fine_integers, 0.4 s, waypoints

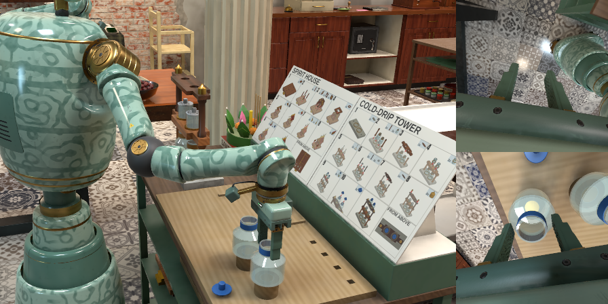R 75 -759 901, 0 -1 -100, 47 89 -1, 58. L 372 398 1085, 0 0 -100, -41 -91 0, 41. Base. Camera -728 -1352 1520, 69 62 -37, 68 -74 2
7464,-75874,90075,7515,30430,-137,5792,37173,39761,108547,30715,-6557,9,4088,0,0,0

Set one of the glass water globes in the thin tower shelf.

7478,-75877,90347,7497,30363,-215,3592,37192,39737,108555,30713,-6555,6,4088,-10,-18,-2
